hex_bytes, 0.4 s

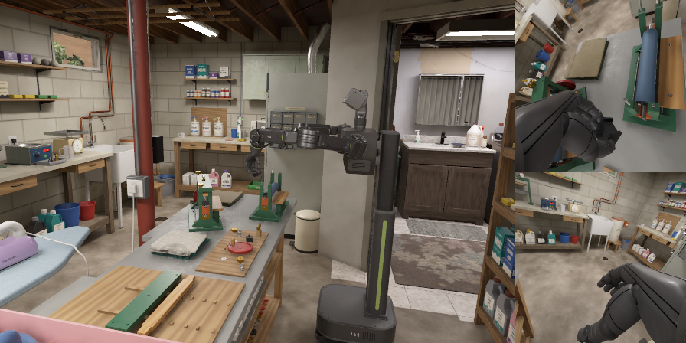R 189 356 2600, -42 88 -21, -55 -7 83, 64, tips 13 1 104, 18 77 106, 3 78 106, -10 78 102, -23 77 91. L 4 385 1855, 20 94 -26, 53 -33 -78, 24, tips 13 -21 104, 17 -58 105, 3 -58 105, -11 -54 102, -23 -54 92. Base. Camera 667, 0 20 98, 100 -2 0

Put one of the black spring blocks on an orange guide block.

8008008008008008003548008008008008008008008008008008008008008008009937A17819FB5BCC1AE107ED80D800800800800800800800808810800800800800800800800
